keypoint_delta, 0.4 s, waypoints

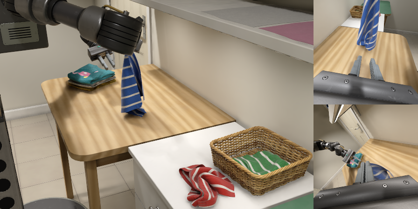R -121 367 1420, -2 38 92, 93 34 -12, 2. L -232 514 1620, 50 55 -67, -85 18 -49, 25. Camera 691, -1 40 91, 100 2 0

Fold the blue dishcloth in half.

R503496495499513494493501499 L508522484501489492501490492
